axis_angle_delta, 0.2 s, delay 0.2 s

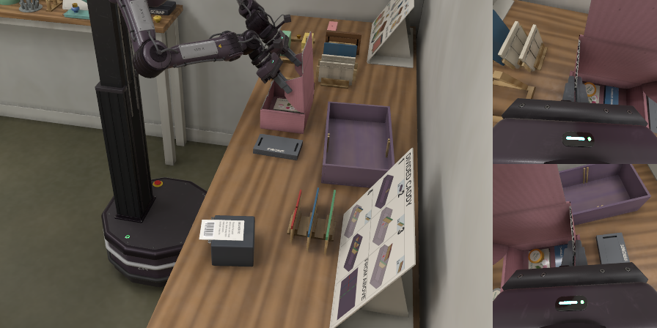R 571 -113 1024, 70 -5 -72, -8 -100 -1, 2. L 571 91 1024, 72 6 -69, 10 -100 1, 2. Base. Camera 819 -1814 1984, -18 78 -60, 97 23 0

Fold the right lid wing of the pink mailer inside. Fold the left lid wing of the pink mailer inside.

right position: -2.9 0.2 -3.3; rotation: 0.11 -0.99 0.01 10.5; gripper: 0.1
left position: -2.9 0.0 -3.4; rotation: -0.03 -1.00 -0.04 15.1; gripper: 0.0
base: 0.0 0.0 0.0
